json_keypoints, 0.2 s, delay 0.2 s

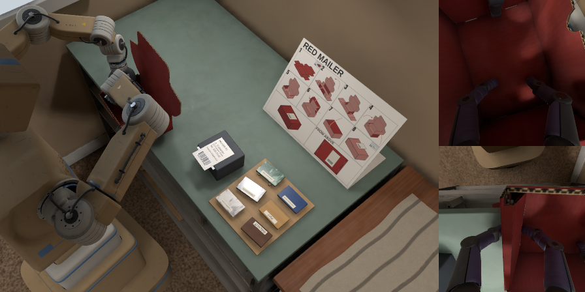R 409 -21 781, 15 -3 -99, 22 98 0, 25, tips 0 -18 145, 0 24 145. L 451 134 780, -16 -32 -93, -89 45 -1, 51, tips 0 35 147, 0 -33 148. Base. Camera -7 -754 1985, 39 37 -84, 69 -73 0
{"right": {"points": [391.4, -17.4, 899.5, 404.5, -43.2, 780.9, 414.2, 0.3, 780.9], "thumb": [0.0, -17.6, 144.6], "index": [0.0, 23.5, 145.3]}, "left": {"points": [470.2, 173.0, 892.3, 419.5, 150.2, 780.2, 483.2, 118.1, 780.6], "thumb": [0.0, 34.8, 146.7], "index": [0.0, -33.2, 147.9]}, "base": [0.0, 0.0, 0.000]}

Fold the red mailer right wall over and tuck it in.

{"right": {"points": [390.4, -20.8, 901.4, 405.4, -38.0, 782.8, 411.3, -11.9, 782.8], "thumb": [0.0, -9.6, 142.7], "index": [0.0, 11.1, 143.0]}, "left": {"points": [471.9, 171.0, 900.7, 421.9, 148.2, 788.7, 483.0, 117.2, 788.7], "thumb": [0.0, 31.1, 146.0], "index": [0.0, -31.7, 146.5]}}
